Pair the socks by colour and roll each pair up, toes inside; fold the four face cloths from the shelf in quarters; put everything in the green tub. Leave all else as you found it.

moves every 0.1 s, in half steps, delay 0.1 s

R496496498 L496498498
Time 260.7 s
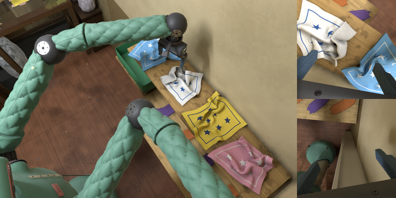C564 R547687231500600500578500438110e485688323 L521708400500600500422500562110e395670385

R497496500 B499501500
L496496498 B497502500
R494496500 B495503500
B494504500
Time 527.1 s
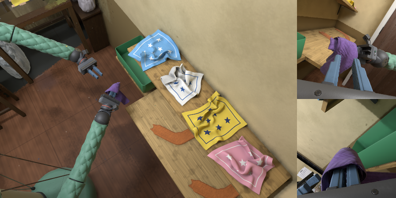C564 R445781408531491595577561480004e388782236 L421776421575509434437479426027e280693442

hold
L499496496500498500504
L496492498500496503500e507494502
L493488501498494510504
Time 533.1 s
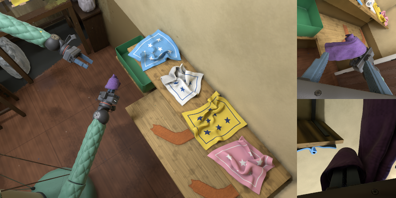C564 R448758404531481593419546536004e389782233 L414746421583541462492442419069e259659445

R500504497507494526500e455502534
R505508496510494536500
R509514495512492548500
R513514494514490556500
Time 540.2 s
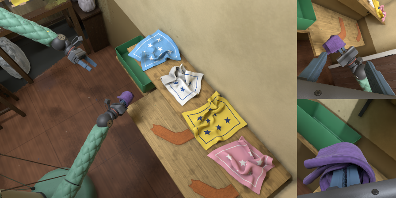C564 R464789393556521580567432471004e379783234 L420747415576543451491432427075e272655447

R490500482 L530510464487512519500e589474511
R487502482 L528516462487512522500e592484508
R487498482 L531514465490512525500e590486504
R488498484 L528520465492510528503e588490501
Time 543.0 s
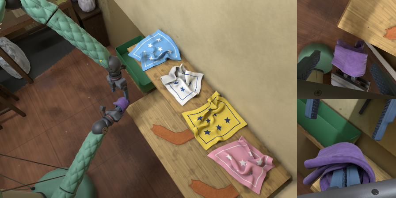C564 R459791385556521580567432471004e373785226 L453779391507595470577476441100e358640430

L515504495511488504500e528512484
L510500496508490503500e524518488
L507500496505494503500e513524494
Le504524499
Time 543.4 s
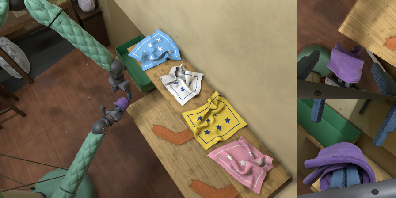C564 R459791385556521580567432471004e373786226 L456781391505597477583483446103e363640427

L502498499502498499500
L500496497502498499503
hold
hold
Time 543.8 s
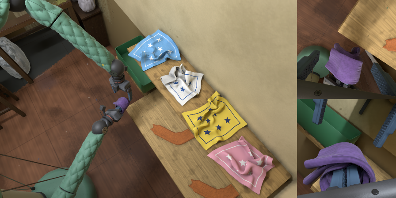C564 R459791385556521580567432471004e373786226 L456781391506597478583483447105e363640427

hold
hold
hold
L500502497e500530503
L499506496e495542507
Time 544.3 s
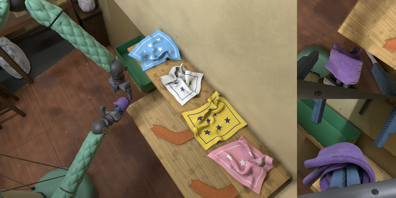C564 R459791385556521580567432471004e373786226 L456781391506597478583483447106e363640427

L498514494e497546505
L499520493e498554504
L503524492e498562504
L502530490e497568503
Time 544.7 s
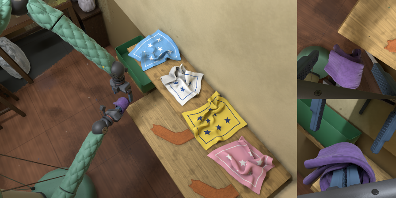C564 R459791385556521580567432471004e373786226 L457786390506597478583483447106e361649429

L501534489e494572502
L501534489500500500500e493572501
L501534489e503560495
L502532490e512550490
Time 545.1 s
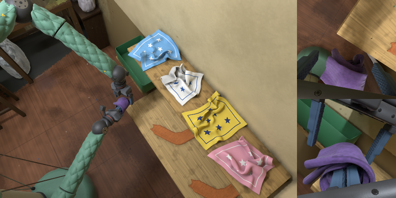C564 R459791385556521580567432471004e373785226 L457793389505597478583483447106e360660430

L504528489e508546491
L504522489e508544491
L502514490e500542494
L502508490500500500496e500540494
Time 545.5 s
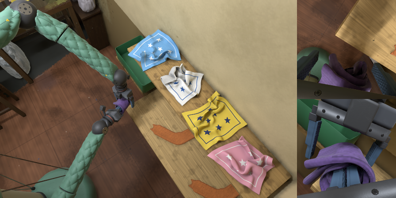C564 R459791385556521580567432471004e373786226 L458799387505597478583483447106e360665429

L502504493e505530493
L503498492e511520491
L503498492502500499496
L505496493
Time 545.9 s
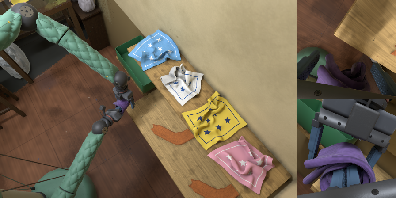C564 R459791385556521580567432471004e373786226 L459800386505597478583483447098e360668429

L503496495500500500496
L505496496
L503496495500500500496
L503498495
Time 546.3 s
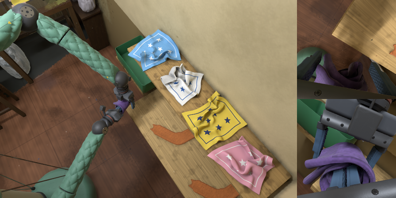C564 R459791385556521580567432471004e373785226 L460800385505597478583483447090e361668428

L502496496500500500496
hold
L500496497500500500496
hold
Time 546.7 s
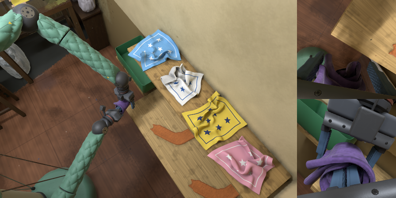C564 R459791385556521580567432471004e373785226 L460800385505597477583483447082e361669428

L500496497502500499496
hold
L499496496501500502496
hold
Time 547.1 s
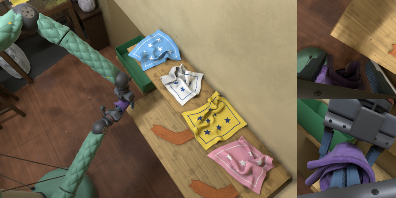C564 R459791385556521580567432471004e373785226 L460800385506597478583483447074e361668428

L500498497500500500496
hold
L499496498500500500496
hold
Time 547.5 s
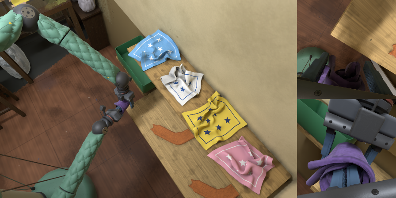C564 R459791385556521580567432471004e373785226 L460800385505597478583483447066e361669428

L497496497500500500496
hold
L499496496500500500496
L500496497
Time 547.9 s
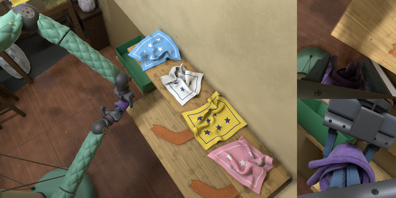C564 R459791385556521580567432471004e373785226 L460800385505597477583483447058e361669428

L500496497502500499496
hold
L500496497500500500496
L499498498
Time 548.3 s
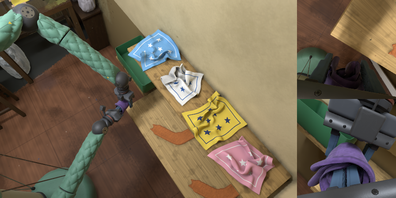C564 R459791385556521580567432471004e373785226 L460800385506597478583483447050e361668428

L497498497500500500496
hold
L500496497501500502496
hold
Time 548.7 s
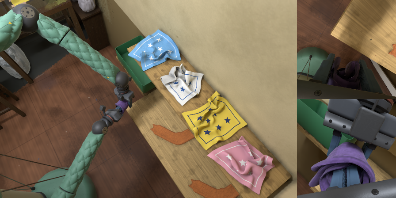C564 R458791385556521580567432471004e373785226 L460800385506597478583483447044e361669428

L499496496500500500496
hold
L499498498502500499496
hold
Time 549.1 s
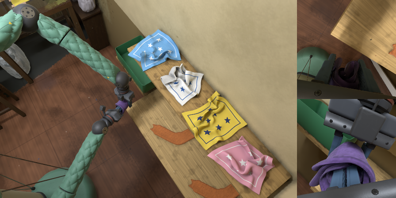C564 R459791385556521580567432471004e373785226 L460800385505597478583483447042e361669428

L497496497500500500496
hold
hold
L500498497
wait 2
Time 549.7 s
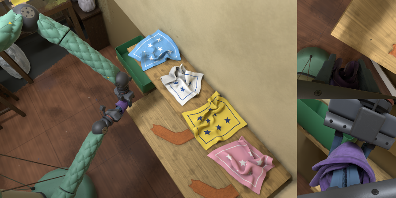C564 R459791385556521580567432471004e373785226 L460800385505597478583483447041e361669428

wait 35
R497496497
R496496495
R495496494
R496494493 L499496498500500500506
L499496496500500500506
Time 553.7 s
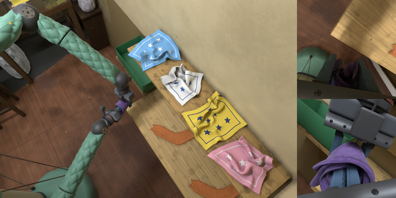C564 R458791384556521580567432471004e372785226 L460800385505597478583483447040e361669428

R499496496 L499496496500500500506
L499498496502500499506
L499496496502500499506
R499496498 L499496496501500502506
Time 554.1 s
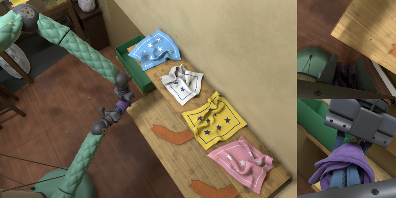C564 R458791384556521580567432471004e372786225 L460800385506597478583483447034e361669428

L497496497501500502506
L499498496500500500506
L499496496500500500506
L497498497500500500506
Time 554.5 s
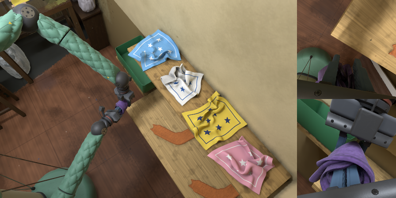C564 R457790384556521580567432471004e372786225 L460800385505597478583483447027e361669428

L497496497500500500506
L498498494500500500506
L498496494500500500506
L498496494500500500506
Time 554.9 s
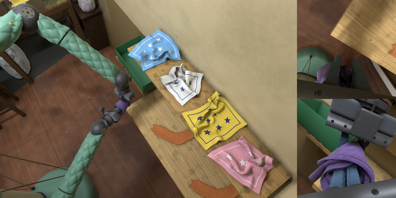C564 R457790384556521580567432471004e372786225 L461800385505597478583483447021e361669428

L497496497502500499506
L497498497502500499506
L496498495501500502506
L498498494501500502506
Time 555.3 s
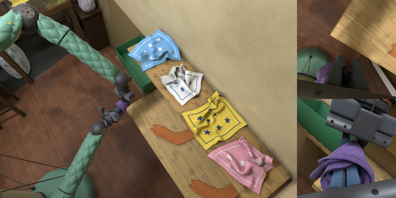C564 R457790384556521580567432471004e372786225 L461800385506597478583483447015e361669428

L498496494500500500506
L498496494500500500506
R501498502500500500510
R503498500500500500504 L498496494500500500506
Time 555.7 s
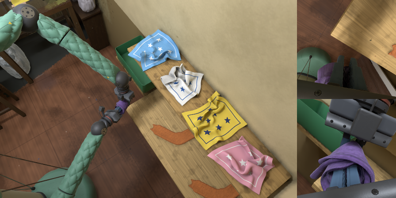C564 R457790384556521580567432471004e372786225 L460800385506597478583483447012e361669428

R503498500500500500509
L496498495500500500506
hold
L496498495501502502506
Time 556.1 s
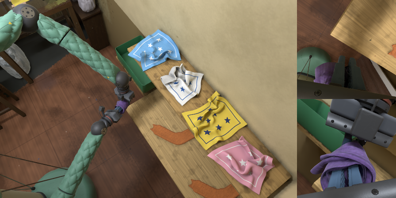C564 R457791384556521580567432471011e372786225 L461800385506597477583483447008e361669428

R503496497
R502496496 L496498495502500499506
hold
R500494494
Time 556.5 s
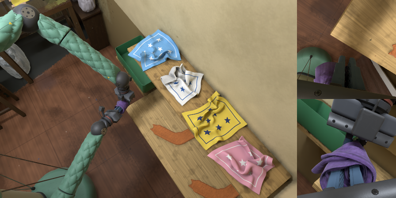C564 R457791384556521580567432471011e372786225 L461800385505597478583483447008e361669428

R500494494
R500496494
hold
hold
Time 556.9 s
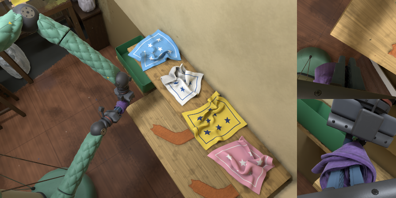C564 R457790383556521580567432471012e372786224 L461800385506597478583483447007e361669428

R502496496 L497498500500500500506
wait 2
R500496494
R499496493
R498494491
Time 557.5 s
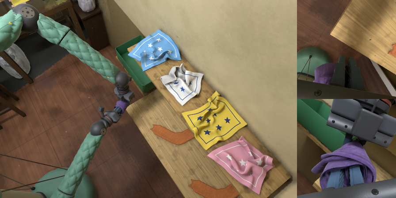C564 R457790383556521580567432471012e372786224 L460800385506597478583483447007e361669428

R498494489
R498494489
R496496490
R496496490
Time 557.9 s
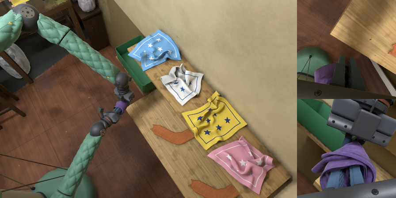C564 R456790382556521580567432471012e371786223 L460800385506597478583483447007e361669428

R496494490
R495494488
R495496488
R496496490 L499498498501500502506
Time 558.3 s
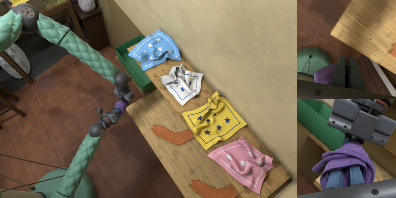C564 R455790381556521580567432471012e370786222 L460800385506597478583483447007e361669428

R498496491
R498496491
hold
hold
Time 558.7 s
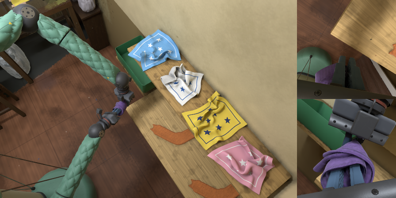C564 R455790380556521580567432471012e370786221 L460800385505597478583484447007e361669428

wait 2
R498496494
R498496491
R496494490
R496494490
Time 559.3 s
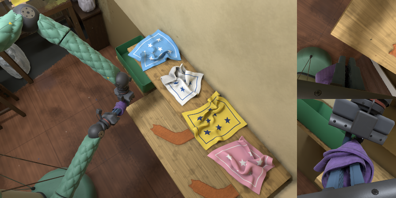C564 R454789379556521580567432471012e369786221 L460800385505597478583484447007e361669428

R495494491
R495496491
R495496491
R495496491
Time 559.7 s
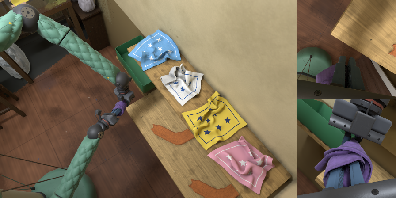C564 R454789378556521580567432471013e369786220 L460800385505597478583484447007e361669428

R494496490 L499496498
R494496490
R495496491
R495494491
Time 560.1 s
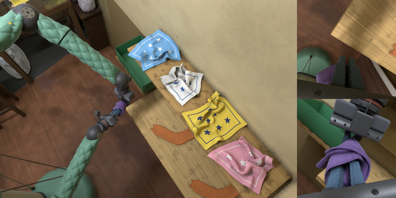C564 R453789377556521580567432471013e368786218 L460800385505597478583484447007e361669428

hold
R498496494
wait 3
R498496494
R496496493
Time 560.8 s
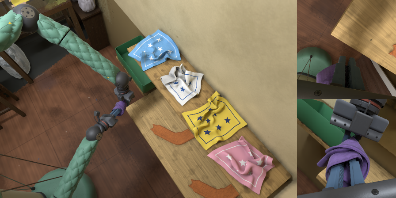C564 R452788376556521580567432471013e367787217 L460800385505597478583484447007e361669428

R495494491
R494494490
R492496488
R492496488
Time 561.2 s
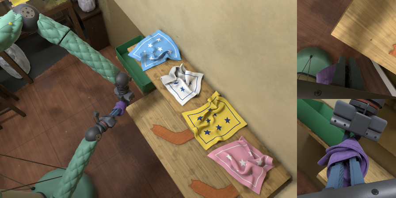C564 R451788374556521580567432471013e366787216 L460800385505597478583484447007e361669428

R492494488
R491494487
R490494485
R491494484
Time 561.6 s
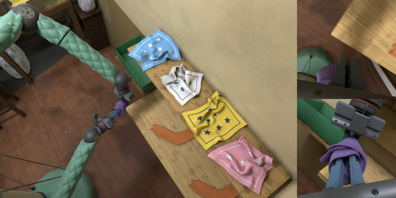C564 R450788373556521580567432471013e365787214 L460800385505597478583484447007e361669428

R490494482
R490492482
R487492482
R486492481
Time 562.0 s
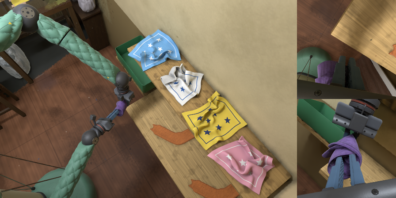C564 R448786369556521580567432471013e363787210 L460800385505597478583484447007e361669428

R485492476e507502483
R485490476e507500481
R486492475e504500483
R485492476e497500487 L500496497
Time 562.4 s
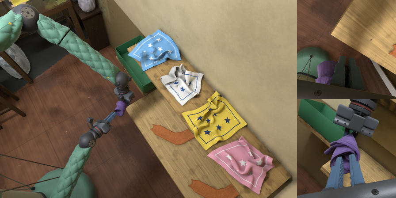C564 R445786365556521580567432471013e362787206 L460800385505597478583484447007e361669428

R486494478e498500489
R488494484e500500494
R494494490e504500499
R496496493e507500502
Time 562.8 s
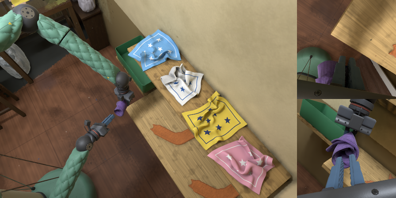C564 R442785361556521580567432471013e359787202 L460800385505597478583484447007e361669428

Re510500505
hold
hold
hold
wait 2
